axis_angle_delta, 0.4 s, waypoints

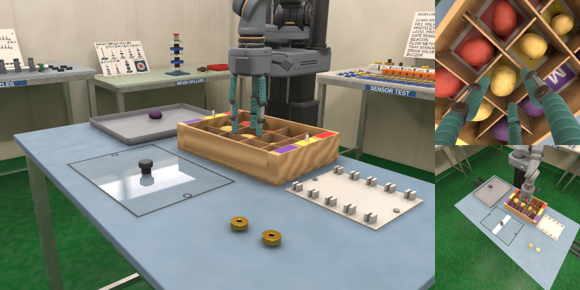R 429 339 71, 1 0 -100, 1 100 0, 57. Base. Camera 1081 1015 336, -60 -74 -32, -78 63 0

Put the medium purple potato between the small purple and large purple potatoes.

position: 0.0 -2.3 2.6; rotation: 0.29 0.87 -0.40 0.1; gripper: 5.4
base: 0.0 0.0 0.0
